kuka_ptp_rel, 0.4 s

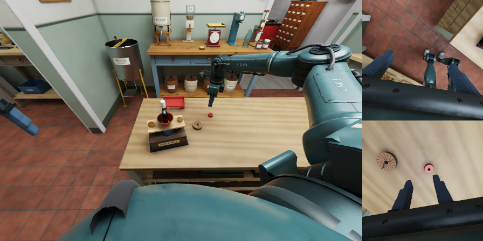R joints 101 52 -118 72 -77 74 -28, 537 -395 119, 0 1 -100, 71 -70 0, 41. L joints 121 60 -104 106 -72 98 -135, 421 292 300, 0 0 -100, 0 -100 0, 110. Torso joints 398. Base. Head -23 46. Camera 104 -31 527, 64 -27 -72, -39 -92 0

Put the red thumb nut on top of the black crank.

R: PTP_REL {A1 -7.35, A2 -1.57, A3 0.76, A4 -6.25, A5 0.00, A6 -5.04, A7 -13.34}
